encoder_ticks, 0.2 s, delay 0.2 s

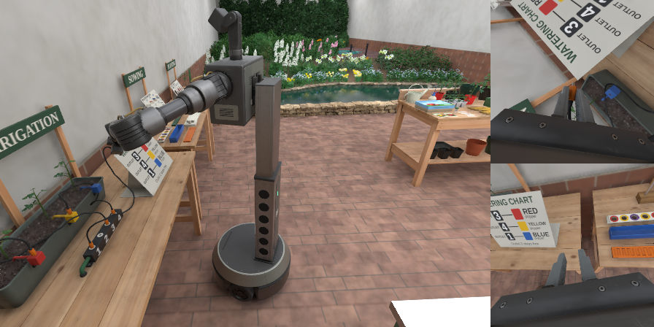R joints 45 71 -53 129 -45 -27 -84, 502 -311 323, 63 36 -69, 51 -86 0, 24. L joints 63 72 -81 115 -22 -20 -35, 577 355 315, 72 -35 -60, -24 69 -68, 14. Torso joints 916. Base. Camera -389 1220 831, 28 -83 -48, -95 -30 -3
2557,2856,1445,3521,1532,1737,1088,24,2763,2868,1124,3354,1799,1816,1653,14,916,0,0,2048

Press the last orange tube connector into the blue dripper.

2557,2856,1445,3521,1532,1737,1087,24,2742,2829,1099,3261,1828,1768,1422,0,916,0,0,2048
